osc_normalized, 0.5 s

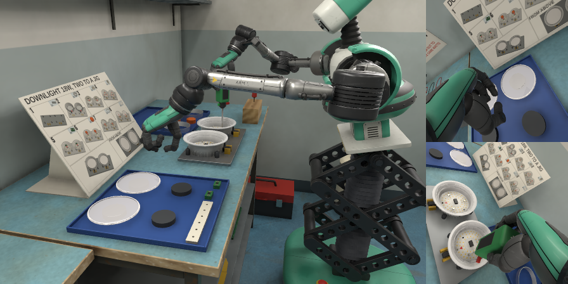R 524 -35 979, 0 1 -100, 76 65 0, 35, tips 13 21 124, 21 71 125, 5 72 125, -12 69 122, -27 68 109. L 573 477 905, 0 0 -100, -98 -18 0, 4, tips 17 -33 106, 18 -61 108, 7 -43 74, -10 -40 66, -21 -39 60. Base. Camera 263 1178 1229, 22 -91 -36, -97 -24 0

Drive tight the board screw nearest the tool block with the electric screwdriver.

[0.003, -0.003, 0.002, 0.001, 0.003, -0.008, 0.61, 0.032, 0.007, -0.013, 0.001, 0.010, 0.008, 0.004, -0.009, -0.002, 0.000, 0.000, 0.000, 0.000, 0.000, 0.000, 0.000, 0.000, 0.000, 0.000, 0.000, 0.000, 0.91, 0.000, 0.000, 0.000, 0.000, 0.000, 0.000, 0.000, 0.000, 0.000, 0.000, 0.000, 0.000, 0.000, 0.000, 0.000, 0.000, 0.000, 0.000]
